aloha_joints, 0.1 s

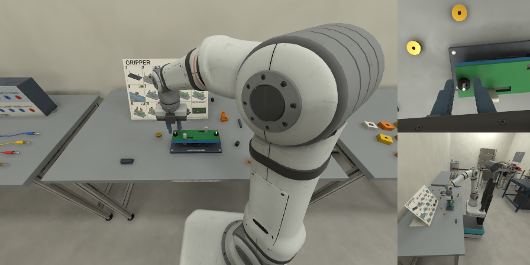R joints -40 10 106 0 64 35, 410 291 95, 0 0 -100, 9 -100 0, 28. Torso joints 328. Base. Camera 3 157 524, 68 6 -73, 8 -100 0
[-0.692, 0.176, 1.858, 0.002, 1.109, 0.602, 0.25, 0.328, 0.000, 0.000, 0.000]

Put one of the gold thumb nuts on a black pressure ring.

[-0.657, 0.230, 1.768, 0.002, 1.146, 0.385, 0.44, 0.328, 0.000, 0.000, 0.000]
